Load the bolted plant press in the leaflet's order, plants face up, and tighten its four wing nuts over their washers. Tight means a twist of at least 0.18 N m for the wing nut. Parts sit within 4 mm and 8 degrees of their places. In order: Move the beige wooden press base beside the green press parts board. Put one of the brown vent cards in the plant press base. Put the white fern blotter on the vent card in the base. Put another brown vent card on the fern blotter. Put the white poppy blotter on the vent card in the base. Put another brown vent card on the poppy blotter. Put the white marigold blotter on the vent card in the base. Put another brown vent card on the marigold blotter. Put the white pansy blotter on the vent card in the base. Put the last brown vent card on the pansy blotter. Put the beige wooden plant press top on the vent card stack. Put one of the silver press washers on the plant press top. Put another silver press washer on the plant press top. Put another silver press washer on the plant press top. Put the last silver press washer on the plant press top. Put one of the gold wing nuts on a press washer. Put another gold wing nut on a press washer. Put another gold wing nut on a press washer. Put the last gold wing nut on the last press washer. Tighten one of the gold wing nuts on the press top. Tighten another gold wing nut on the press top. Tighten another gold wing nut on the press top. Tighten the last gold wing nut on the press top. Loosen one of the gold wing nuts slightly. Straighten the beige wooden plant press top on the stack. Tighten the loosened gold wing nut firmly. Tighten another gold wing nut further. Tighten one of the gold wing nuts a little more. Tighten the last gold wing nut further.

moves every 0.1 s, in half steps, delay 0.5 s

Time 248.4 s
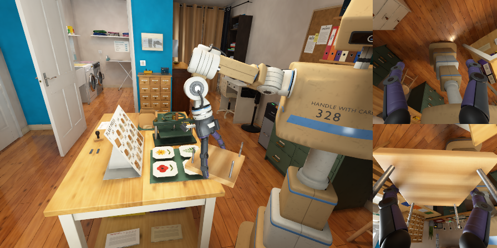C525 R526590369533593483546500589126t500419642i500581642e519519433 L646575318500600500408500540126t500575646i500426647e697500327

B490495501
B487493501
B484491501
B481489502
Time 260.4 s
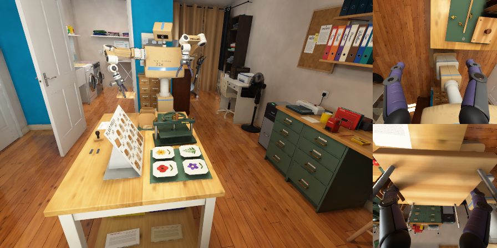C525 R370619640537593507481500598126t500419642i500581642e325531684 L497575674500600500403500474126t500575646i500426647e533500715

R496590505
R496584505
R498576506
R498554504
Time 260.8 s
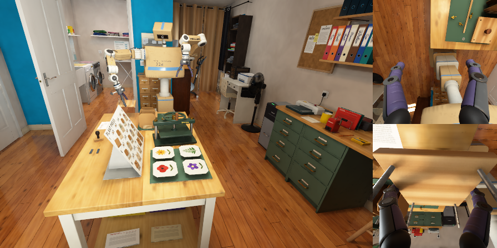C525 R369639641537593507482500598126t500419642i500581642e328540681 L498575674500600500403500474126t500575646i500426647e533500715

R498538504
R501522503
R503514503t500517506i500474508
R502504501t500505502i500492503
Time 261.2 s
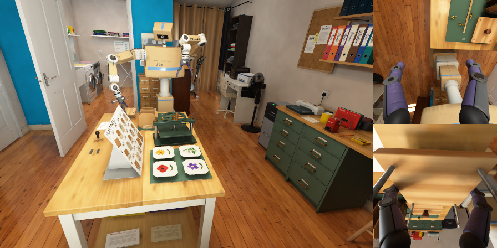C525 R368658641537593507482500598126t500419642i500581642e334551678 L498575674500600500403500474126t500575646i500426647e533500715

R501500503t500499499i500501499
Rt500497498i500502498
Rt500495497i500504497
Rt500485489i500514491
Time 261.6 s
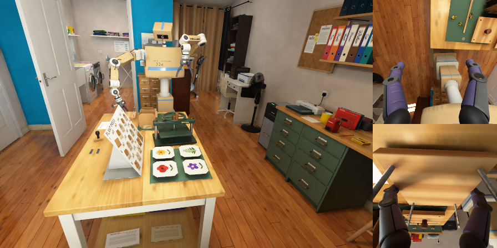C525 R368667641537593507482500598126t500419642i500581642e338559677 L498575674500600500403500474126t500575646i500426647e533500715

Rt500488491
Ri500507496
Rt500499499
hold
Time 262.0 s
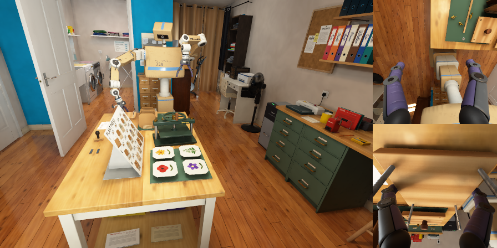C525 R368667641537593506482500598126t500417640i500584640e338560677 L498575674500600500403500474126t500575646i500426647e533500715

Ri500499500
Ri500499500
R501492503
R501476503
R500462504
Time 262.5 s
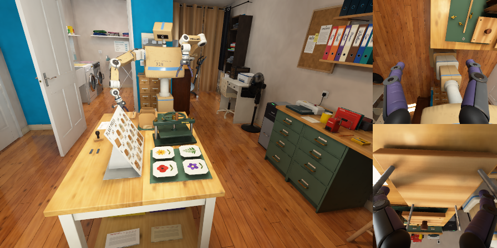C525 R368667641537593506482500598126t500404631i500596633e338560677 L498575674500600500403500474126t500575646i500426647e533500715

R503470503
R500486504
R503494503
R501496503
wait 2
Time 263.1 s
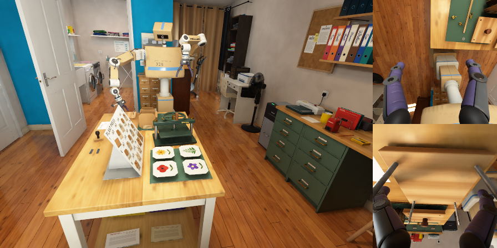C525 R367664641537593506482501598126t500404631i500594633e336557678 L498575674500600500403500474126t500575646i500426647e533500715

hold
R498496504
hold
hold
hold
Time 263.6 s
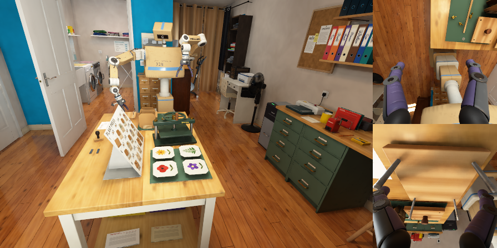C525 R367662641537593506482500598126t500404631i500594633e336556678 L498575674500600500403500474126t500575646i500426647e533500715

R503468503
R503438503t500506505i500494504
R508422501496494505500t500512510i500488509
R517428501490488509500t500512509i500488508
R538440498475474518500t500506504i500493504
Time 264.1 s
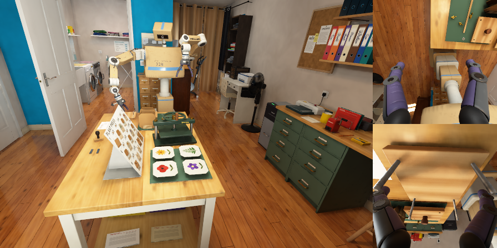C525 R367662641537593506482500598126t500404631i500594633e335556678 L498575674500600500403500474126t500575646i500426647e533500715

R555452497461462527500t500503501i500495502
R567468495454454533500t500508503i500487505
R574478494453452537500t500502501i500496502
R577484492451452536500t500509504i500485506
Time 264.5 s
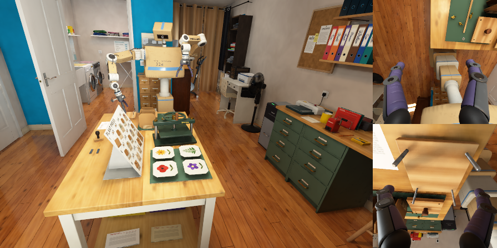C525 R368651641535594505480502598126t500413639i500587639e331549679 L497575674500600500403500474126t500575646i500426647e533500715

R572490493451452534500t500498500i500505499
R570494492451452534500t500497499
R573498491451452536500
R574500489451454536500e601538466
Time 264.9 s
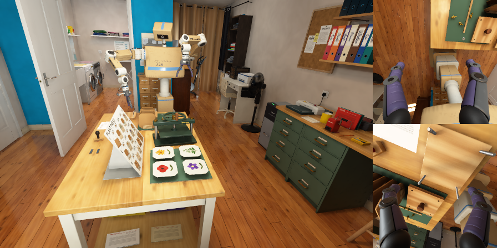C525 R380643639515597483448523582126t500421643i500575644e334542677 L498575674500600500403500474126t500575646i500426647e533500715

R575502485449452535500e592558481
R573504485449452535500
R568508482451454534500
R562512480456458529500
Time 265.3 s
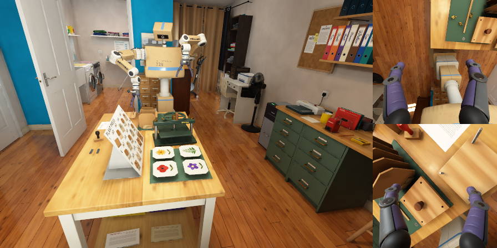C525 R393642636504590457422530555126t500420643i500578644e344542670 L498575674500600500403500474126t500575646i500426647e532500715

R555514477459462526500
R542512476468472519500
R530510480479480515500
R516506487488490508500e532508507
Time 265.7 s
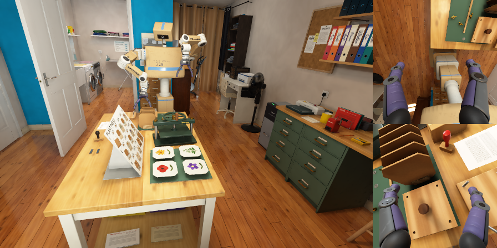C525 R408642632503571430403520516126t500419642i500580643e363551666 L498575674500600500403500474126t500575646i500426647e532500715

R506500496494494504500e506504502
R500498500
hold
hold
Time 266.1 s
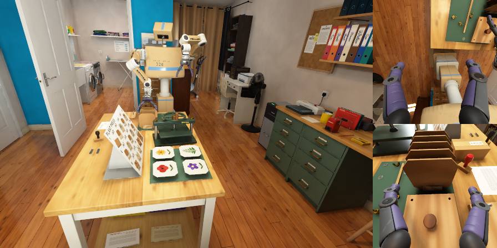C525 R418645627511553416401503489126t500419642i500580643e382555666 L498575674500600500403500474126t500575646i500426647e532500715

hold
hold
R503506488e487510501
R504514474e480518502
